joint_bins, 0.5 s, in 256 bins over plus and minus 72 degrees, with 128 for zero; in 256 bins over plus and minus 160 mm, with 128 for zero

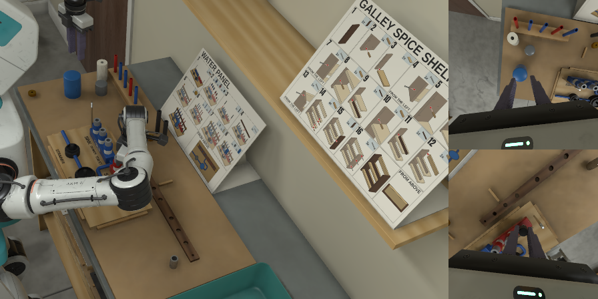R joints 108 31 -106 104 -76 81 -66, 435 -117 106, 0 0 -100, -70 -71 1, 22. L joints 110 67 -93 91 98 -106 43, 451 413 203, 0 0 -100, 30 -95 0, 40. Torso joints 366. Base. Camera -77 -1211 1452, 44 57 -69, 87 -48 15

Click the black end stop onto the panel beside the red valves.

127 128 128 129 127 127 129 0 128 128 128 128 128 128 128 79 128 128 128 128
